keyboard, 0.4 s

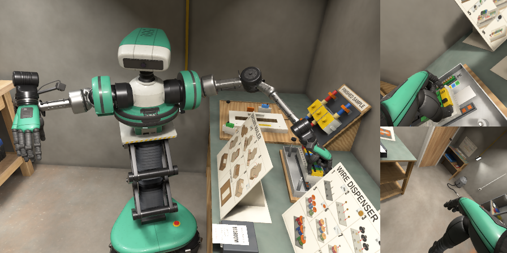R -474 516 758, 0 100 0, 28 0 -96, 96, tips 15 -12 123, 21 106 124, 4 106 125, -13 107 122, -28 104 102. L 558 733 933, 0 100 -3, -99 0 15, 27, tips 15 -17 124, 15 -73 125, 7 -45 63, -10 -43 56, -22 -42 51. Base. Camera 826, 1 49 87, 100 -3 0

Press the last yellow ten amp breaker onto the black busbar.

L> z5 thumb 0 8 1 index 0 -7 1
